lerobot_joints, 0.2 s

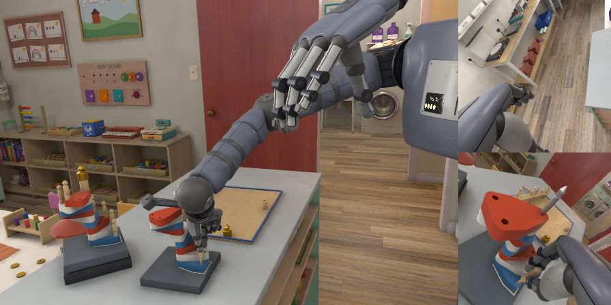R joints 73 11 -102 45 66 -105 151, 593 -235 94, -2 -11 -99, -38 -92 11, 1, tips 15 40 123, 24 56 125, 6 56 125, -10 43 56, -22 42 51. L joints 97 47 -67 114 72 -98 61, 518 179 466, 0 0 -100, -100 0 0, 96, tips 15 12 123, 21 -106 124, 4 -106 125, -13 -107 122, -28 -104 102. Torso joints 793. Base. Camera 760 546 541, -30 -92 -26, -95 32 -5
{"right_j1.pos": 73.0, "right_j2.pos": 10.7, "right_j3.pos": -102.0, "right_j4.pos": 45.4, "right_j5.pos": 65.8, "right_j6.pos": -105.2, "right_j7.pos": 150.9, "right_grip.pos": 2, "right_thumb_x.pos": 15.0, "right_thumb_y.pos": 39.6, "right_thumb_z.pos": 123.4, "right_index_x.pos": 23.9, "right_index_y.pos": 56.5, "right_index_z.pos": 125.4, "right_middle_x.pos": 6.4, "right_middle_y.pos": 55.6, "right_middle_z.pos": 124.7, "right_ring_x.pos": -9.9, "right_ring_y.pos": 42.7, "right_ring_z.pos": 56.2, "right_little_x.pos": -21.9, "right_little_y.pos": 42.0, "right_little_z.pos": 50.8, "left_j1.pos": 97.2, "left_j2.pos": 47.0, "left_j3.pos": -66.8, "left_j4.pos": 113.5, "left_j5.pos": 71.9, "left_j6.pos": -98.2, "left_j7.pos": 61.2, "left_grip.pos": 100, "left_thumb_x.pos": 15.1, "left_thumb_y.pos": 12.0, "left_thumb_z.pos": 123.1, "left_index_x.pos": 21.1, "left_index_y.pos": -105.7, "left_index_z.pos": 124.2, "left_middle_x.pos": 4.0, "left_middle_y.pos": -106.2, "left_middle_z.pos": 125.3, "left_ring_x.pos": -12.5, "left_ring_y.pos": -106.9, "left_ring_z.pos": 121.5, "left_little_x.pos": -28.1, "left_little_y.pos": -104.4, "left_little_z.pos": 102.2, "t1.pos": 793.1, "forward.pos": 0.0, "left.pos": 0.0, "turn_left.pos": 0.0}

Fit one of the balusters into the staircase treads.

{"right_j1.pos": 73.0, "right_j2.pos": 10.8, "right_j3.pos": -101.8, "right_j4.pos": 45.5, "right_j5.pos": 65.9, "right_j6.pos": -104.9, "right_j7.pos": 150.6, "right_grip.pos": 0, "right_thumb_x.pos": 15.5, "right_thumb_y.pos": 45.1, "right_thumb_z.pos": 121.9, "right_index_x.pos": 23.4, "right_index_y.pos": 53.0, "right_index_z.pos": 123.9, "right_middle_x.pos": 5.9, "right_middle_y.pos": 52.1, "right_middle_z.pos": 123.2, "right_ring_x.pos": -10.1, "right_ring_y.pos": 42.1, "right_ring_z.pos": 56.0, "right_little_x.pos": -21.6, "right_little_y.pos": 42.0, "right_little_z.pos": 50.7, "left_j1.pos": 97.2, "left_j2.pos": 46.8, "left_j3.pos": -66.9, "left_j4.pos": 113.2, "left_j5.pos": 71.9, "left_j6.pos": -98.2, "left_j7.pos": 61.1, "left_grip.pos": 100, "left_thumb_x.pos": 15.1, "left_thumb_y.pos": 12.0, "left_thumb_z.pos": 123.1, "left_index_x.pos": 21.1, "left_index_y.pos": -105.7, "left_index_z.pos": 124.2, "left_middle_x.pos": 4.0, "left_middle_y.pos": -106.2, "left_middle_z.pos": 125.3, "left_ring_x.pos": -12.5, "left_ring_y.pos": -106.9, "left_ring_z.pos": 121.5, "left_little_x.pos": -28.1, "left_little_y.pos": -104.4, "left_little_z.pos": 102.2, "t1.pos": 792.6, "forward.pos": 0.0, "left.pos": 0.0, "turn_left.pos": 0.0}
